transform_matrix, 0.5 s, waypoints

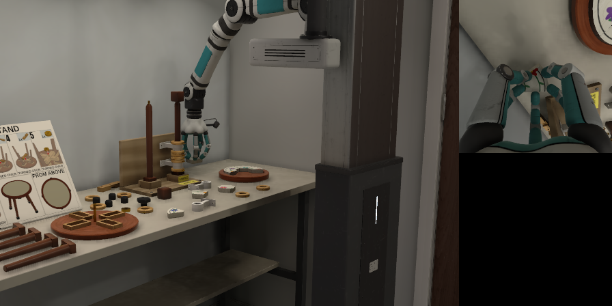R 689 -47 823, 1 0 -100, -32 95 0, 36, tips 0 -23 145, 28 -9 146, 18 24 146, -15 20 146, -27 -10 146. Camera -1083 1571 1260, 69 -70 -17, -71 -70 1
matrix: -0.947 -0.320 0.006 0.689 -0.320 0.947 0.002 -0.047 -0.006 0.000 -1.000 0.823; gripper: 0.036; thumb: 0.000 -0.023 0.145; index: 0.028 -0.009 0.146; middle: 0.018 0.024 0.146; ring: -0.015 0.020 0.146; little: -0.027 -0.010 0.146

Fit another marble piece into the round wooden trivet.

matrix: -0.749 -0.663 0.008 0.518 -0.663 0.749 -0.001 -0.129 -0.005 -0.006 -1.000 0.834; gripper: 0.021; thumb: 0.000 -0.017 0.142; index: 0.013 -0.004 0.139; middle: 0.008 0.012 0.139; ring: -0.007 0.009 0.139; little: -0.012 -0.004 0.139
